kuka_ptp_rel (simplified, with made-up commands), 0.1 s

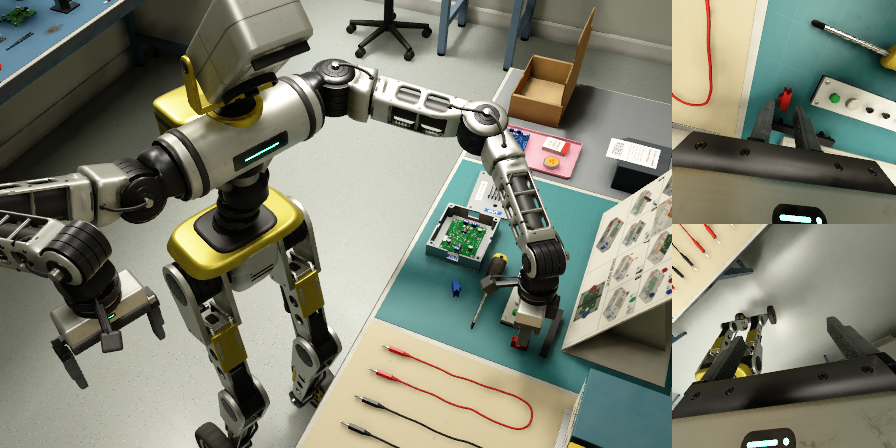R joints 10 111 12 112 119 -102 25, 310 -394 1199, 0 0 -100, 0 -100 0, 110. L joints 83 35 -101 63 91 -73 -122, 557 260 901, 1 0 -100, -48 88 -1, 26. Torso joints 471. Base. Camera 936 -515 2005, -54 45 -71, 65 76 -2

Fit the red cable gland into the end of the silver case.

R: PTP_REL {A1 0.10, A2 -0.03, A3 -0.03, A4 0.06, A5 0.00, A6 -0.05, A7 0.05}
L: PTP_REL {A1 -0.68, A2 -0.22, A3 0.01, A4 -0.38, A5 -0.26, A6 0.59, A7 -0.07}
